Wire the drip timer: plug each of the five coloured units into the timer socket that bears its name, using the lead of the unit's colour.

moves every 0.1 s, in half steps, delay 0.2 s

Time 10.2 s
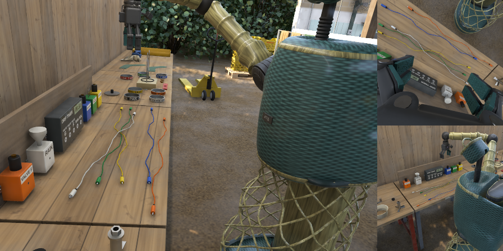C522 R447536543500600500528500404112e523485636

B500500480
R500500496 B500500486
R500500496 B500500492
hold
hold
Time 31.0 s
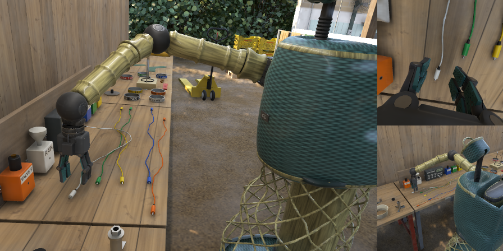C522 R420629443500600497600500494056e469527547

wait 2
R498510501500500500484
R496522502500500500469
R497534504
R497538504e495524496
R498530501e496522497
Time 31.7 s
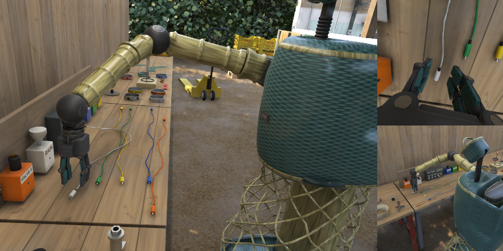C522 R419632443500600496600500494035e469528546

R499518498e498512496
R502510499e499506498
R502508499e500504500
Re500502500
R502504499
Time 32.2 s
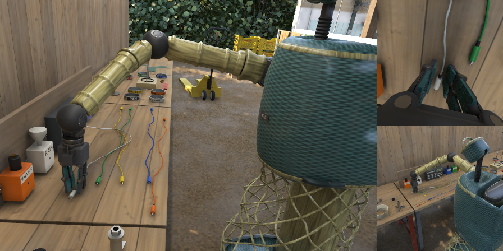C522 R419639444500600496600500494025e468533546

R502502499500500500475
hold
hold
hold
hold
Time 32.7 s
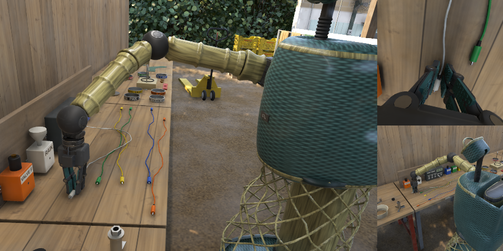C522 R419640444500600496600500494013e468533546

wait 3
R500502500
hold
hold
R500486500
R500468500501502502500
R500452504501510502500e504474512
R500444509500522500500
R498446517499536498500
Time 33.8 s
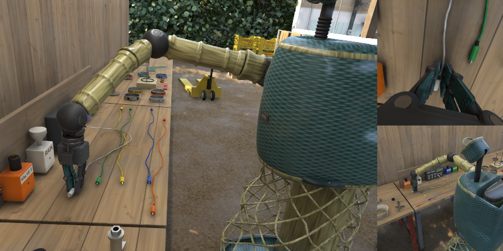C522 R419635444499600497600500493013e469529547

R497454524501548497500
R499462528502556499500e507466519
R496470531500558500500
R495480539500558500500
R495486543500558500500
